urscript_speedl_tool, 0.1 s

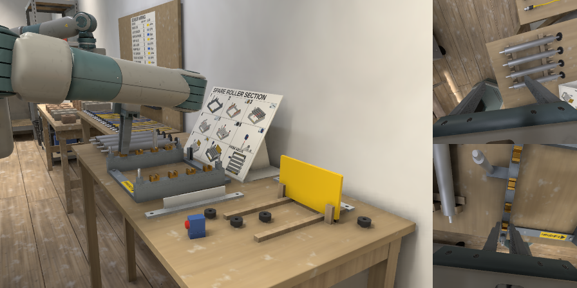R -314 299 1121, -12 99 -7, 52 1 -85, 26. L -495 127 1360, 0 100 0, 90 0 43, 111. Base. Camera 375, 0 24 97, 100 -1 0

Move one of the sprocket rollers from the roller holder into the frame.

speedl(in_tool([0.010, 0.153, -0.140, -0.01, 0.10, 0.00]), a=5) # right
rq_move(204) # right
speedl(in_tool([-0.051, 0.066, 0.059, 0.01, -0.01, -0.69]), a=5) # left
rq_move(83) # left
set_base([0.000, 0.000, 0.00])
